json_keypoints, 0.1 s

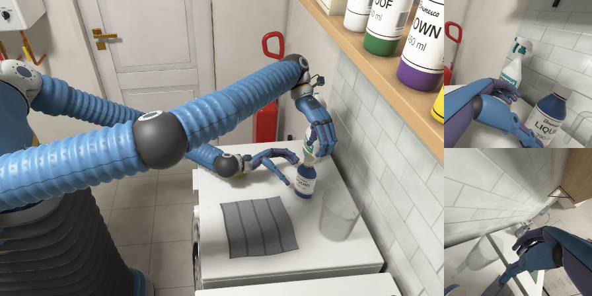R 946 -23 281, 7 -20 -98, 32 -92 21, 57, tips 15 5 144, 23 77 142, 6 77 142, -10 78 137. L 916 86 79, 84 -44 -31, -50 -85 -15, 93, tips 15 14 143, 23 -95 142, 6 -94 142, -10 -96 137. Camera 628 -722 899, 4 76 -65, 100 -8 -3
{"right": {"points": [937.8, 1.3, 398.4, 933.5, 12.7, 273.0, 957.8, -58.1, 289.1], "thumb": [15.1, 5.3, 143.8], "index": [22.9, 76.9, 142.0], "middle": [6.2, 76.9, 141.8], "ring": [-10.4, 78.1, 137.4]}, "left": {"points": [815.0, 139.0, 116.2, 887.9, 38.0, 70.7, 944.3, 134.4, 87.4], "thumb": [14.6, 13.5, 142.7], "index": [22.9, -94.5, 142.1], "middle": [5.9, -94.2, 142.0], "ring": [-10.3, -95.5, 137.4]}}

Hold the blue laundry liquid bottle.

{"right": {"points": [937.8, 0.7, 399.2, 933.4, 12.3, 273.8, 957.9, -58.8, 290.0], "thumb": [15.1, 5.1, 143.7], "index": [22.9, 77.0, 141.8], "middle": [6.2, 77.0, 141.6], "ring": [-10.5, 78.8, 137.4]}, "left": {"points": [814.9, 138.8, 116.5, 887.8, 37.9, 71.0, 944.2, 134.3, 87.7], "thumb": [14.5, 13.9, 142.2], "index": [22.9, -94.1, 142.1], "middle": [5.9, -94.3, 142.1], "ring": [-10.4, -95.7, 137.4]}}
